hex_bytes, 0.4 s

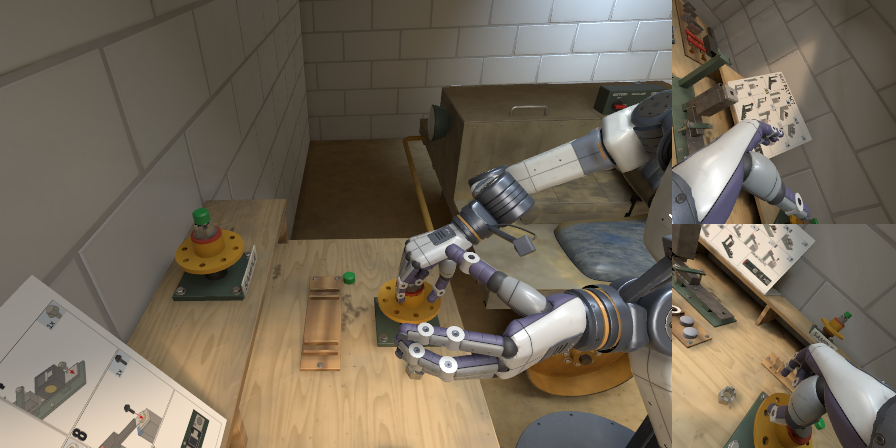R 123 521 536, -24 97 -8, -95 -25 -21, 29, tips 15 16 125, 15 76 125, 6 44 74, -10 40 66, -21 39 60. L 88 288 302, -84 -15 51, 53 -15 83, 96, tips 15 12 123, 21 -106 124, 4 -106 125, -13 -107 122, -28 -104 102. Base. Camera 658, -2 56 83, 100 4 0

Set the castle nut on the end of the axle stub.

99C8248FD7996842C3D287FA8428037F58288028008048097FF8028067FB80A7FE800800800800800800000800800800800800800800800800800800800800800800800800800
